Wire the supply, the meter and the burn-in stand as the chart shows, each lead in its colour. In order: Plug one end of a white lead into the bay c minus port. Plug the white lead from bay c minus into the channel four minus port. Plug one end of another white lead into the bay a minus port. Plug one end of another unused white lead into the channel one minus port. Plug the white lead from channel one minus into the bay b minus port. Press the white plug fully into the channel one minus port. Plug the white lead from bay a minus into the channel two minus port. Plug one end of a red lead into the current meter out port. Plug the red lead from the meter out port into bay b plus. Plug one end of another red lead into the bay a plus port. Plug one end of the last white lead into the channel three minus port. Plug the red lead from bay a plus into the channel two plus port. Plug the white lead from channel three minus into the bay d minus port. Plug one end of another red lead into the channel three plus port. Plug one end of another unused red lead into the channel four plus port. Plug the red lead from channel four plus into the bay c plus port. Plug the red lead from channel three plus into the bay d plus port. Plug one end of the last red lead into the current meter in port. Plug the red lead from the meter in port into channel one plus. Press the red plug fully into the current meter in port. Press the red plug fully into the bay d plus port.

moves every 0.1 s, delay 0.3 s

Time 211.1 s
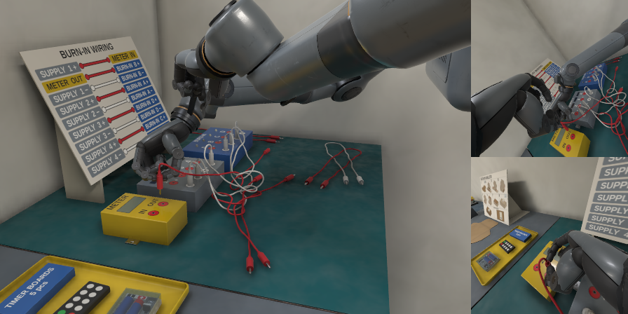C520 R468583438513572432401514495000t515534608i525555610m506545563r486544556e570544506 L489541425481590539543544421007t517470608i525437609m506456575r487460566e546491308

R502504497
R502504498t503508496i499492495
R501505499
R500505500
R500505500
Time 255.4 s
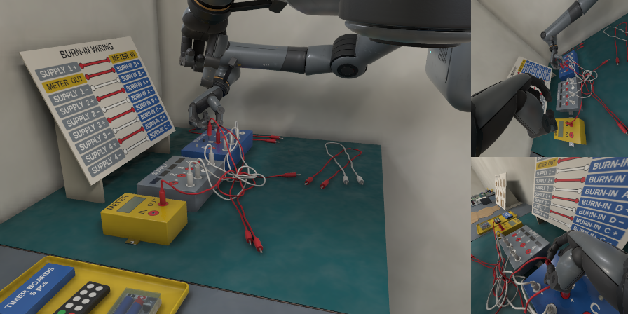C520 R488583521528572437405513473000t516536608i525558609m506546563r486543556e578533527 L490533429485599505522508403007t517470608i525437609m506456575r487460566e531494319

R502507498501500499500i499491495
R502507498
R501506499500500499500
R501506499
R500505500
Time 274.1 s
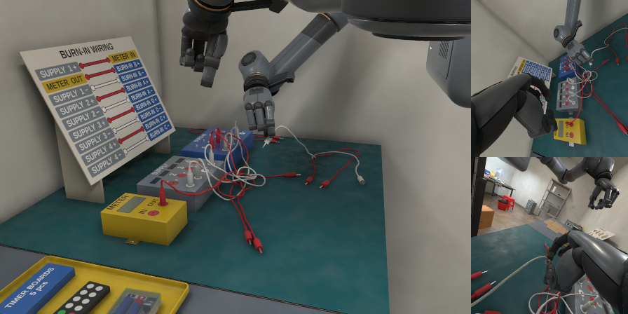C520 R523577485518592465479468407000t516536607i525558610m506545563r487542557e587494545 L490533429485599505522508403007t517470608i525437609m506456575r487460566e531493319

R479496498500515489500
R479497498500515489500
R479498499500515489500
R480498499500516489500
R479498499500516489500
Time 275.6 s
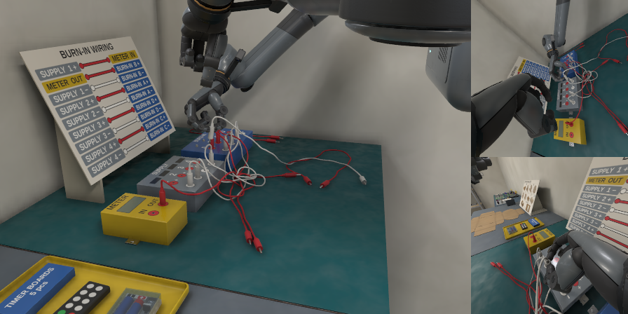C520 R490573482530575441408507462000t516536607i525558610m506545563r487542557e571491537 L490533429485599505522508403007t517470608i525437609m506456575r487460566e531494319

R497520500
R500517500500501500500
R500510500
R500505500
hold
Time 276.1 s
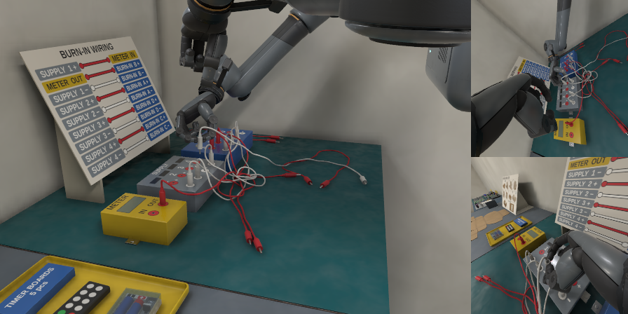C520 R485581482528572437405513473000t518536608i525558610m506545563r486543556e568497535 L490533429485599505522508403007t517470608i525437609m506456575r487460566e531494319

hold
hold
R502501499
R504504498501500499500
R505506498502500499500
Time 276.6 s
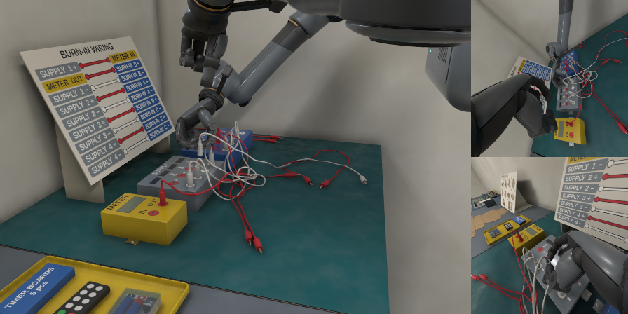C520 R485583482528572436405513473000t518536608i525558610m506545563r486543556e568498534 L490533429485599505522508403007t517470608i525437609m506456575r487460566e531494319

R504507498t502509496i499490494
R504507499501500499500
R503507499501500499500
R502506499
R501506499
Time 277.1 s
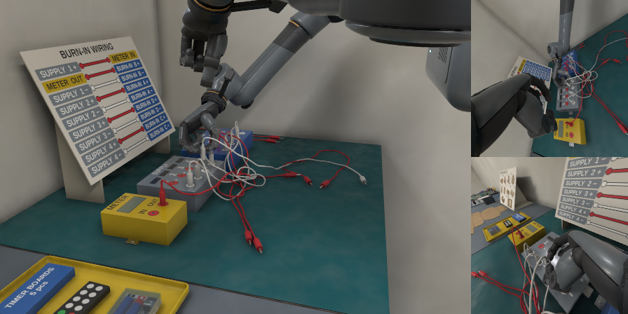C520 R488586481529573438405515473000t518536608i525557610m506545563r486543556e568499534 L490533429485599505522508403007t517470608i525437609m506456575r487460566e531494319

R500505500
R500505500
R500505500
R500505500
R501506500t501510495
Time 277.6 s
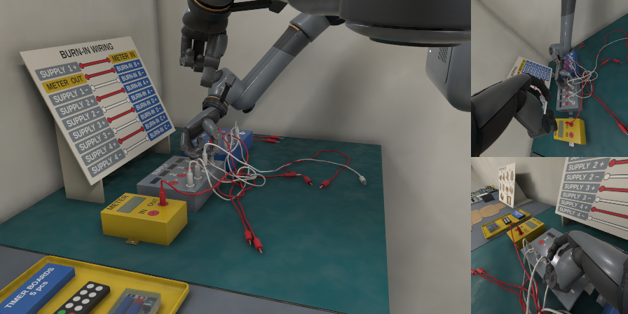C520 R488589480529573438405515474000t518536608i525557610m506545563r486543556e568500534 L490533429485599505522508403007t517470608i525437609m506456575r487460566e531494319

Rt501512494i499489493
Rt502514493i499487492
R500503500t503515492i499485491
Rt503517490i499484489
Rt503519489i498482488
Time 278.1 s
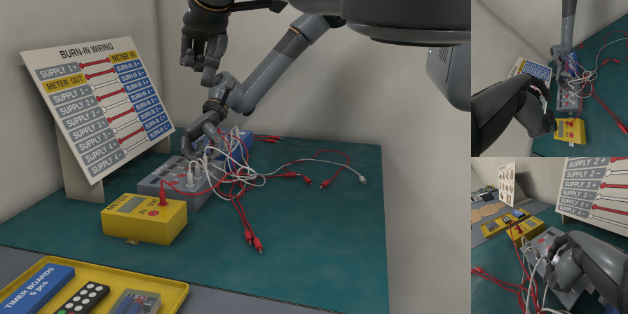C520 R488591480529573438405515473000t517536608i525557609m506545563r486543556e568502534 L490533429485599505522508403007t517470608i525437609m506456575r487460566e531494319

Rt504520488i499481487
hold
R500503501
hold
hold
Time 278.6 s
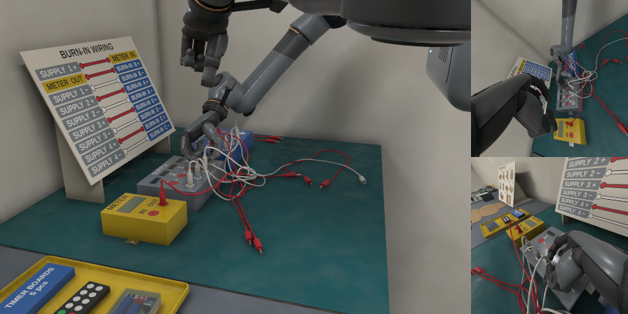C520 R488591480529573438405515473000t517536608i525557609m506545563r486543556e568502533 L491533429485599505522508403007t517470608i525437609m506456575r487460566e531494319

hold
R501500500503500502500t503518490i499483489m500499501r500500501
R501497500506500505500t502510495i499490494m500499505r500498504
R500494500510500507500t501500499i500499498m500499508r500497507
R500491499514500508500t501496500i500503499m500501508r500499506
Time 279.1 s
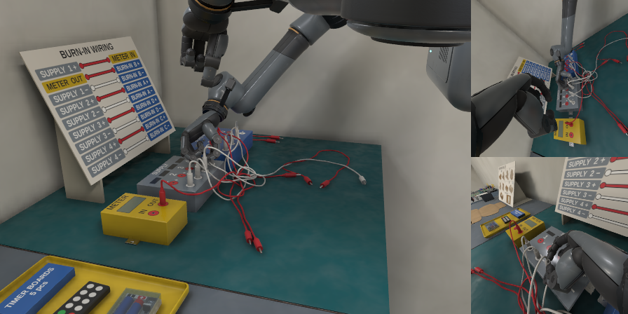C520 R488591480528574439405514474000t517536608i525557610m506545563r486543557e568501534 L491533429485599505522508403007t517470608i525437609m506456575r487460566e531494319

R501490498516500508500m500500506r500500506
R502491497517500508500i500504501m500500504r500500504
R501492496516501508500i500501500
R500493497516501508500
R500495497516500508500
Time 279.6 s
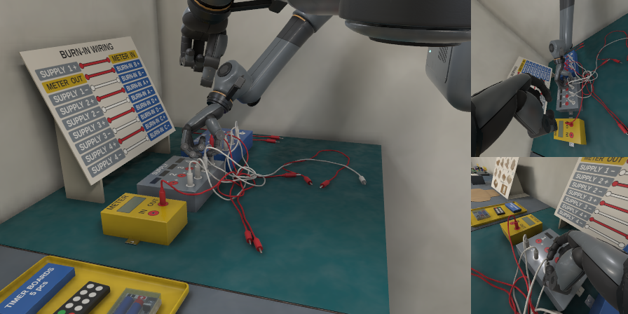C520 R488588481516591461403506476003t517532608i525560609m506544574r487541566e570491536 L490533429485599505522508403007t517470608i525437609m506456575r487460566e531494319

R501497497516500507500
R501498497516500507500
R501499497515500507500
R501500499510500504500
R500500500504500502500
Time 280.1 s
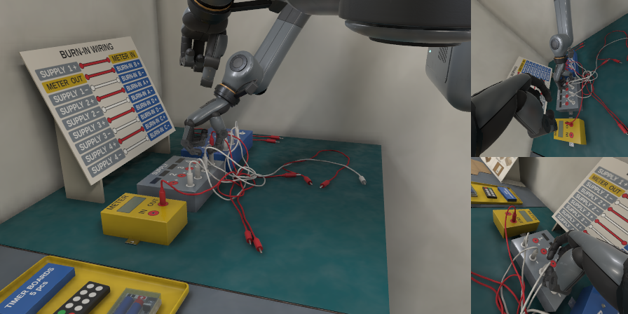C520 R488585481501599489403498477004t517532608i525560609m506544575r487540567e564476529 L490533429485599505522508403007t517470608i525437609m506456575r487460566e531494319

hold
hold
hold
hold
Rt500504500i500498500
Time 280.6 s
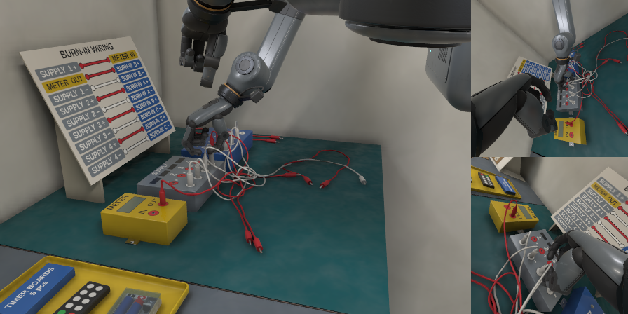C520 R488585481496600498403496477004t517532608i525560609m506544575r487540567e561473526 L490533429485599505522508403007t517470608i525437609m506456575r487460566e531494319

R501500498t501503499
R502500497t501510496i499492496m500500498r500500498
R501500497t500500499i500499500m500499500r500499500
Rt501507497i500494497m500499499r500500499
R500501500t500498502i500501502m500500501r500500501
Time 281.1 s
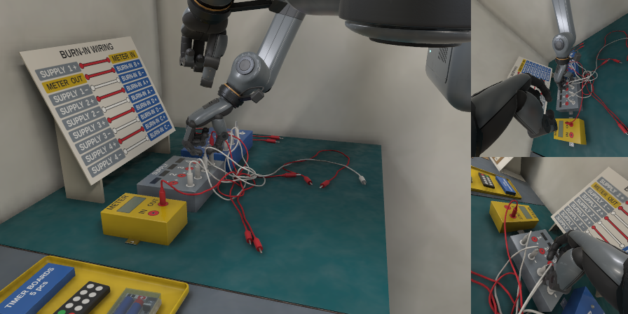C520 R488585480496600498403496477000t518536607i525557608m506544574r487540566e561472526 L490533429485599505522508403007t517470608i525437609m506456575r487460566e531494319

R500504500t501503499i500497499m500501500r500501500
R500507501t499497502i500502502m500500501r500500501
R501509502t499496503i500503502
R501511502i500503503
R501513502t499494505
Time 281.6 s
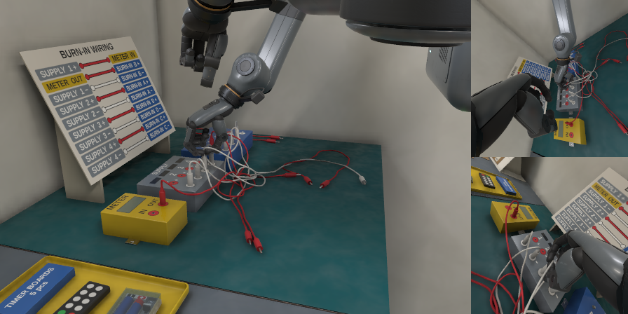C520 R488586480496600498403495477000t518540604i525554607m506544574r487540566e561474526 L491533429485599505522508403007t517470608i525437609m506456575r487460566e531494319

R501515502t499493506i500499500
R500516502i500499499
R500516502t499494506i500497498
R501517502t499497505i499494496m500500497r500500498
R501518502t500501503i499490494r500500497
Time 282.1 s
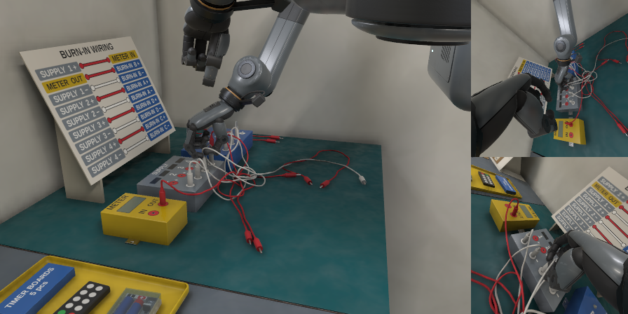C520 R488587480494600498403494477000t518541601i525557610m506544575r487540567e561476527 L491533429484599505522509403007t517470608i525437609m506456575r487460566e531494319

R501518502t501506503i499486492m500500497r500500497
Rt502507503i499487493m500500497r500500497
Ri499487493m500500497r500500497
Rm500500497r500500497
Ri499488493m500500497r500500497
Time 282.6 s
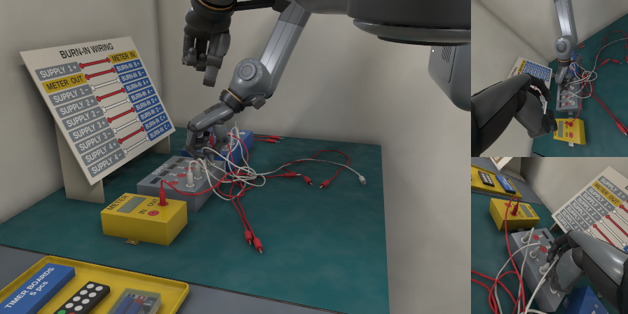C520 R488588480494600497403494477000t517542598i525554607m506544571r487540563e561477527 L492533429484599505522509403007t517470608i525437609m506456575r487460566e531494319

Rt502506504i499488494m500500497r500500497
R502518502t502505504i499489494m500500497
R504519503m500500497r500501498
R504520503
Rm500501498r500501499
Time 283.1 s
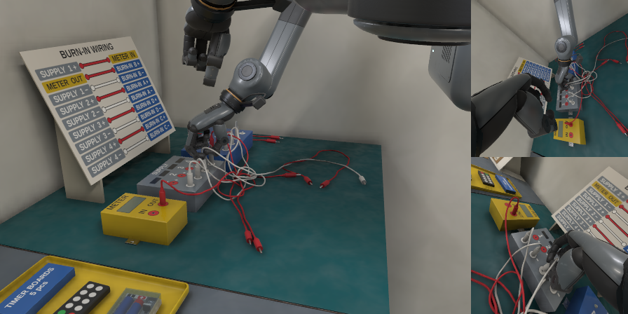C520 R488588480494600497403493477000t517542598i525553607m506544566r487540559e561477527 L491533429484599505522509403007t517470608i525437609m506456575r487460566e531494319

R503520503r500501499
R503521502r500501499
Rr500501499
hold
R502522503
hold
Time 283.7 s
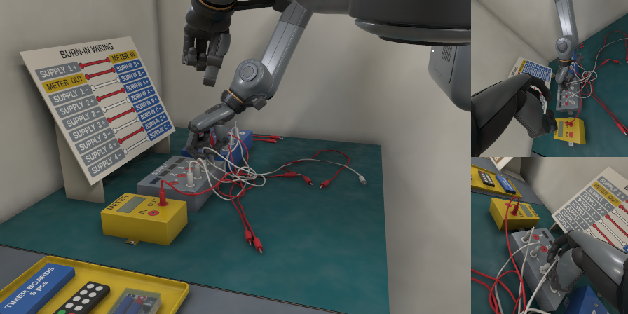C520 R488589480493600497403493477000t517543598i525553606m506545563r486542556e562478528 L492533429484599505522509403007t517470608i525437609m506456575r487460566e531494319

R503522503
Rt503506504i499488494
hold
hold
R503516503t503506503
R504510502t502502505i499492497m500500503r500499502
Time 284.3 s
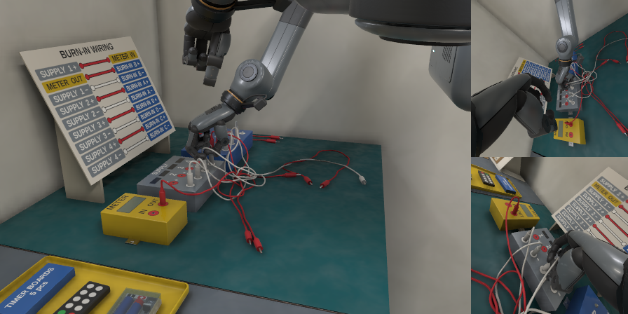C520 R488589480493600497403493477000t516543598i525553606m506545563r486543556e562478528 L492533429484599505522509403007t517470608i525437609m506456575r487460566e531494319

R502504502t502495505i500503501m500500506r500499505
R501496501t502490506i501511504m500498509r500500507
R501493500t501490505m500499508r500500507
R499491501i501509503r500499505
R499493501i501504501m500501503r500499504
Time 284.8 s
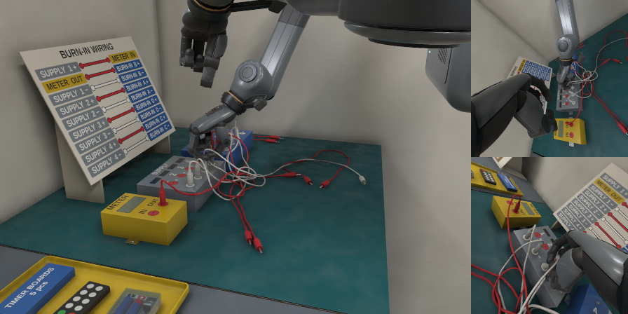C520 R489589481496600497403496477000t517539604i525554606m506544569r487542561e562476528 L490533429485599505522508403007t517470608i525437609m506456575r487460566e531494319

R498494502i500501500r500499502
R498496502
R499497501
hold
hold
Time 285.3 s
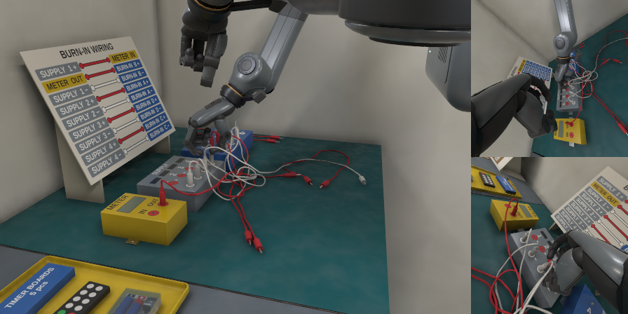C520 R489585482496600498403496477004t517532607i525562609m506544575r487540567e563473527 L490533429485599505522508403007t517470608i525437609m506456575r487460566e531494319

hold
Rt500498500i500502500
Rt500497500
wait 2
R500499500
R500498501
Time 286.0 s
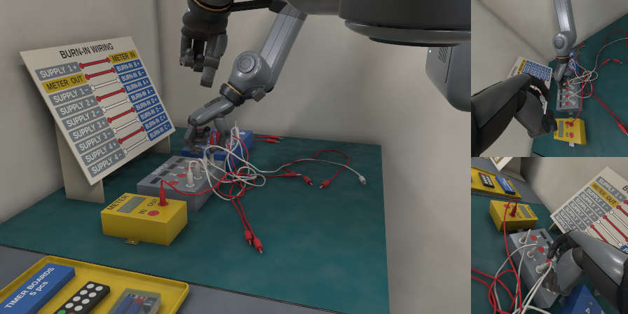C520 R488585482496600498403496477008t517529607i525563609m506544575r487540567e563473527 L490533429485599505522508403007t517470608i525437609m506456575r487460566e531494319

R499494502t500501500
R498489503
R499483505
R500480507501502500500
R503480507503505501500
R508484506504509502500
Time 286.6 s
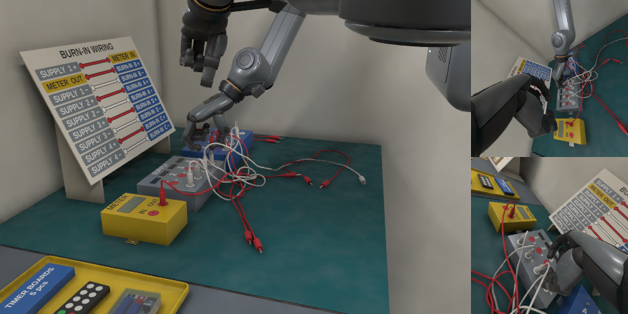C520 R488582483496600498403496477007t517530607i525563609m506544575r487540567e564469528 L490533429485599505522508403007t517470608i525437609m506456575r487460566e531494319

R513490505505512502500e504482494
R517495505507515501500e503490497
R519498506508516501500e502496499
R520500506509517501500e500501501
R520501506509517501500e498507502
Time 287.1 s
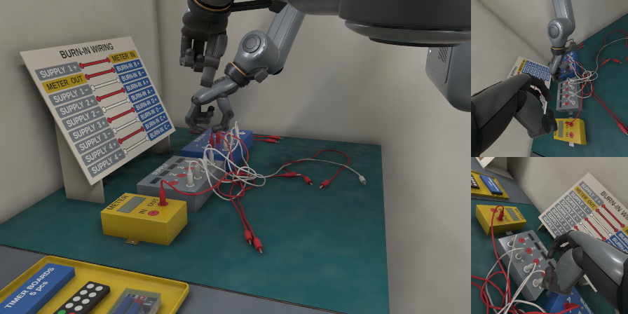C520 R491573487493600505401494491007t517530607i525563609m506544575r487540567e567459525 L490533429485599505522508403007t517470608i525437609m506456575r487460566e531494319

R520502506509517500500e497511504
R520502505509517499500e496516505
R519502505509516499500e494519503
R519503505509517499500e492522502
R519504505509517498500e492525503
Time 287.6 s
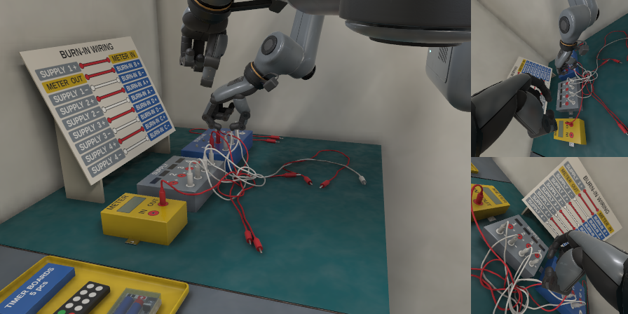C520 R502573491496597523403491522007t517530607i525563609m506544575r487540567e566463527 L490533429485599505522508403007t517470608i525437609m506456575r487460566e531494319

R519505505509517497500e490523499
R518506505509516497500
R518506505508516497500
R518506505508517496500
R519507504508517496500
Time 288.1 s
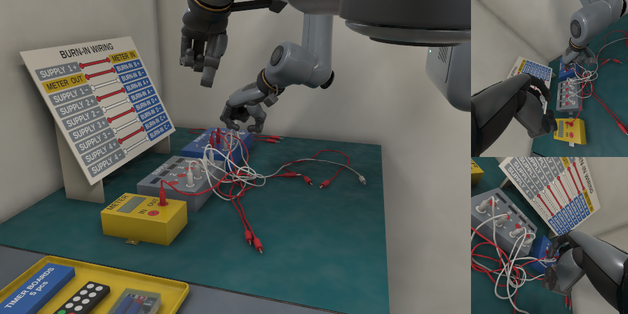C520 R513574494508592538414488549007t517530607i525563609m506544575r487540567e562474527 L490533429485599505522508403007t517470608i525437609m506456575r487460566e531494319

R518508504507517495500e485508484
R518509505507517495500e487507486
R518509505507517494500e490512490
R519510505506516494500e492515492
R518511505505516494500e490508487
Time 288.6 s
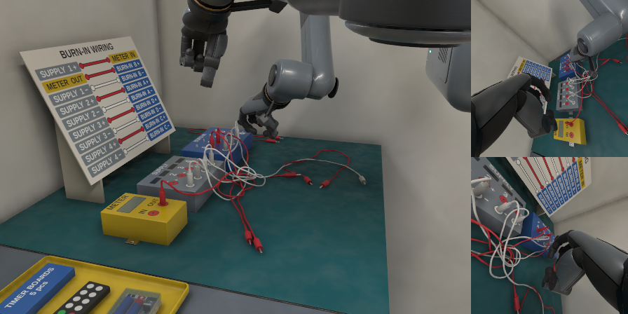C520 R523578497527585545432485571007t517530607i525563609m506544575r487540567e555480520 L490533429485599505522508403007t517470608i525437609m506456575r487460566e531494319

R518512505505517493500e489506484
R517513504505517493500e491509487
R515513504504515493500e492509488
R513514504503512494500e493509489
R510513503502509496500e496511494
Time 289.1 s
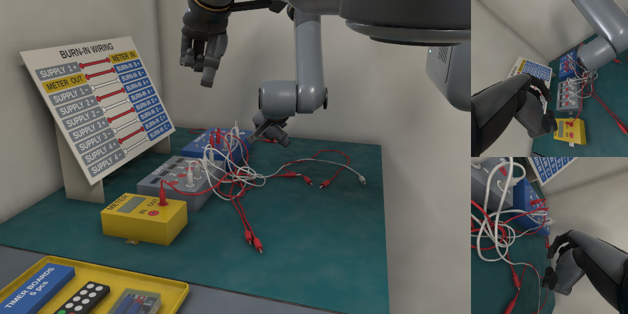C520 R534583500550576542455482587007t517530607i525563609m506544575r487540567e550485514 L490533429485599505522508403007t517470608i525437609m506456575r487460566e531494319

R506510502501506498500e498510496
R503507501e499507499
Re500502499
R500500500500500500500
hold
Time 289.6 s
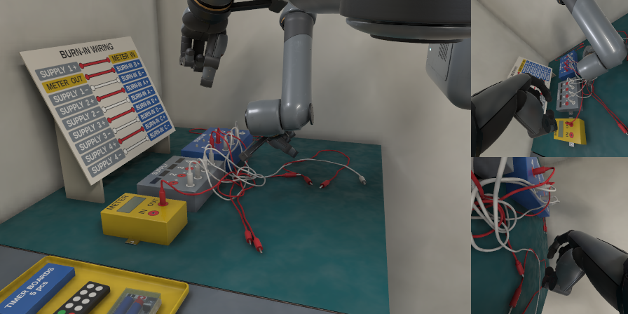C520 R540590501563570535470480593007t517530607i525563609m506544575r487540567e548490511 L490533429485599505522508403007t517470608i525437609m506456575r487460566e531494319

hold
R501508499500501500500
R501517499500502500500
R501525498501502500500
R501529498501503500500
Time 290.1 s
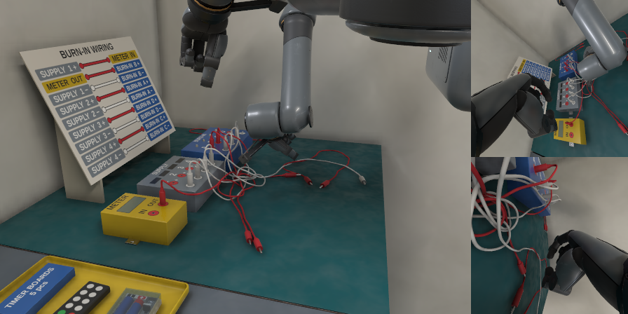C520 R540590501563569535470480593007t517530607i525563609m506544575r487540567e547491510 L490533429485599505522508403007t517470608i525437609m506456575r487460566e531494319

R500525498
R500518499
R500511500
R501506500
R500503501
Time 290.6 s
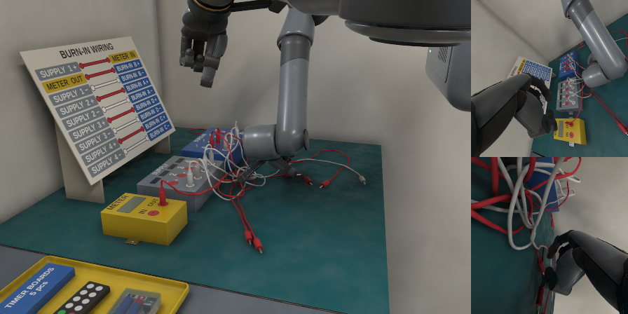C520 R540603500565569533474480594007t517530607i525563609m506544575r487540567e547502507 L490533429485599505522508403007t517470608i525437609m506456575r487460566e531494319

hold
hold
hold
R501502500t501504500i500495500
R501504500
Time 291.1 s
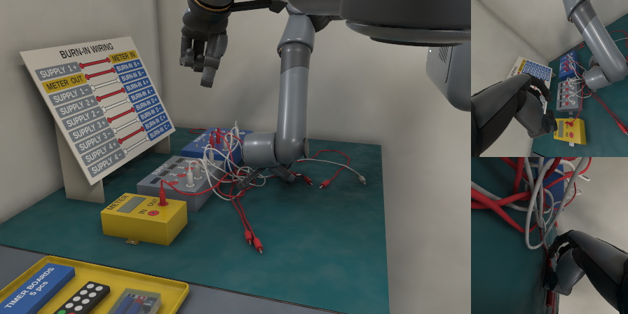C520 R540605500564569533474480594007t517530607i525563609m506544575r487540567e547503506 L490533429485599505522508403007t517470608i525437609m506456575r487460566e531494319

hold
R501504499t500502500i499495500
Rt500502500
R501503498t500502500
R501499498t500503500i499495500
R502494498t500499500i500499500
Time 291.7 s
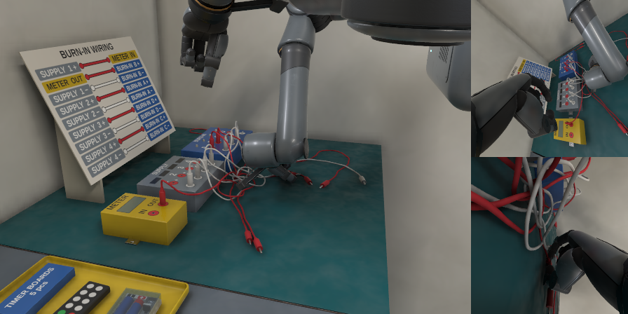C520 R540605501564569533474479594002t517534607i525560609m506544575r487540567e547503506 L491533429485599505522508403007t517470608i525437609m506456575r487460566e531494319

R501488499t502505497i500496497m500500498r500500498
R500486500t502510495i499492495m500500497r500500497
R500490500t502506497i500495497m500500497r500500497
Rt501506498m500500497r500500497
Rm500500497r500500497
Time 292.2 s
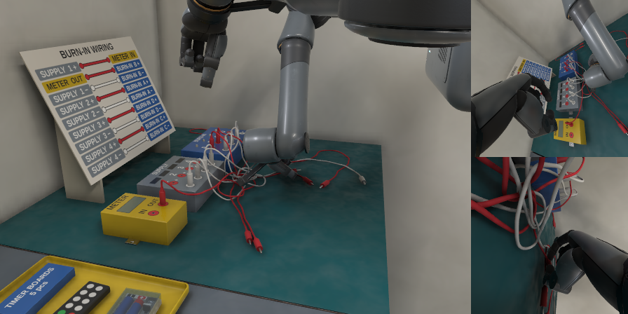C520 R540601500564569533474480594000t517535607i525558608m506544573r487540565e547500508 L490533429485599505522508403007t517470608i525437609m506456575r487460566e531494319

Ri500494498m500500497r500500497
Rt502508496i500493497m500500497r500500497
R500496499500498500500t502510495i499491495m500500497r500500497
R499492498499495501500m500500497
R497485497499491502500t503511495i499490495m500500497r500501498
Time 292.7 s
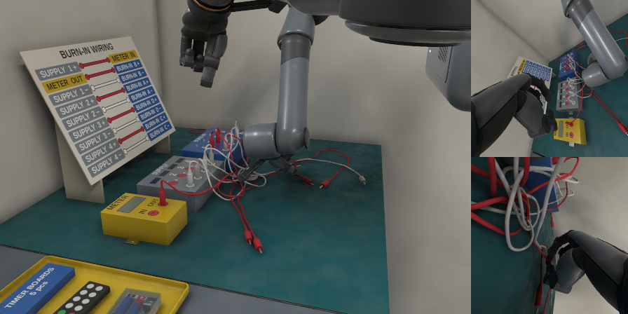C520 R540600500564569533474480594000t516536607i525558609m506544569r487540560e547499508 L490533429485599505522508403007t517470608i525437609m506456575r487460566e531494319

R495481495499488503500m500500497
R493478492498485504500e498475499
R492479490497483504500t503511494i499490494m500501498r500501499e499475498
R490482489497482504500e500478499
R488484488496482504500e500480497
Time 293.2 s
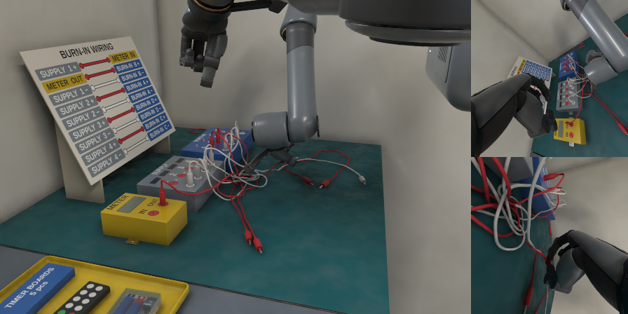C520 R538592498554573542458480589000t516536608i525558609m506544564r487541558e546491508 L490533429485599505522508403007t517470608i525437609m506456575r487460566e531494319

R486486487496482504500
R486489486496482504500
R485490486495482504500
R485490486494482504500
R485490487494482504500
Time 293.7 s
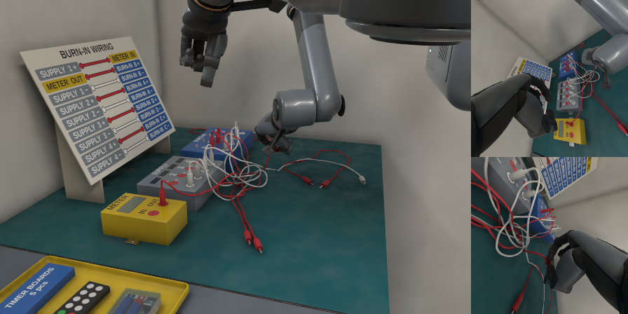C520 R530584491533579551432482571000t516536607i525558609m506545563r487542557e546480507 L490533429485599505522508403007t517470608i525437609m506456575r487460566e531494319

R484491488494483503500
R484492489493483503500e507483505
R484492490492482503500e510484510
R484492492492483502500e514493521
R483492493492483501500t504512493i499489493r500501499e518501530
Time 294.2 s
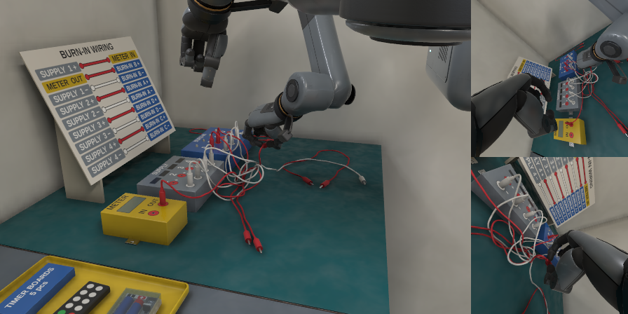C520 R521580484511587549413485547000t516536607i525558609m506545563r487542557e549472508 L490533429485599505522508403007t517470608i525437609m506456575r487460566e531494319

R483493495491483501500t505515492i499487492
R483493495490483501500t505517491i499485490
R482493495490484501500t506519489i499483488
R481493495490484500500t506521487i499481486
R481494495489484499500t506523485i498479484
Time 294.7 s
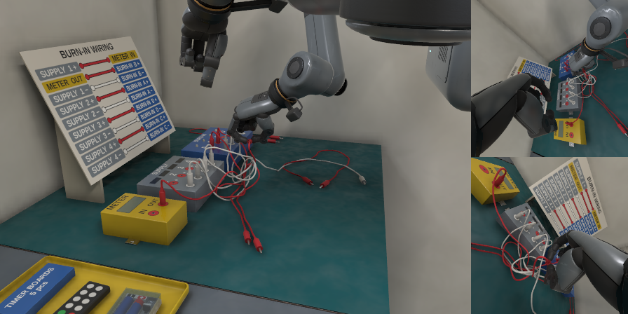C520 R512576480496594535402489519000t516536608i525558609m506545563r486543556e558469521 L490533430485599505522508403007t517470608i525437609m506456575r487460566e531494319

R480494497489485498500e518496515
R479495497488485497500t507523485e515497512
R478496497487486497500e512499510
R477497497487487496500
R476498498486487495500
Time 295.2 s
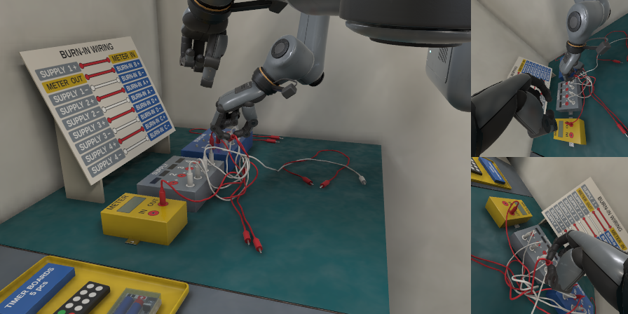C520 R501573476492599514401493491000t514536607i525558609m506545563r486543556e567466529 L490533429485599505522508403007t517470608i525437609m506456575r487460566e531494319

R476498499486488494500
R477498499486489493500
R476498498485490492500
R477499499485491491500t508521487i499480486
R478499500485492491500t507518490i499483489
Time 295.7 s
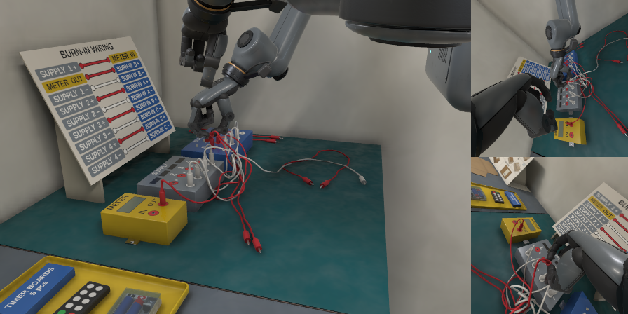C520 R489573475503599489405499470000t514537607i525558609m506545563r486543556e567468529 L490533429485599505522508403007t517470608i525437609m506456575r487460566e531494319

R479499500485494491500t508520488i499482487
R481501501485496490500t508522486i499480485e481523487
R482504502485497489500e483534490
R485508503485498489500t507518490i499484489m500500499e485541491
R487512502486498489500t506513493i499487492r500501499e487545489
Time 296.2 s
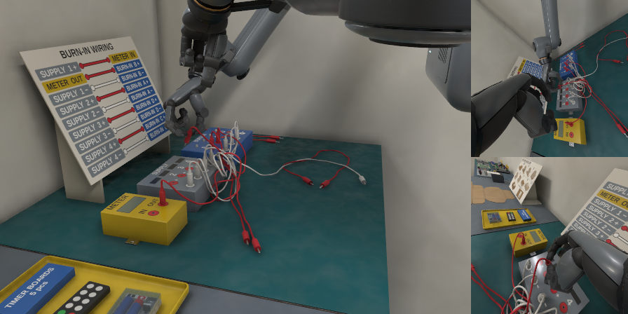C520 R478573474523590464410506457000t515536608i525558609m506545563r486543556e556474521 L490533429485599505522508403007t517470608i525437609m506456575r487460566e531494319

R491517502489499491500t506511494i499489493r500500499e489547488
R495520502491500493500e494544488
R498517502495500496500m500500501r500500501e498533491
R499512501497500499500e501523495
R500506501e500513499
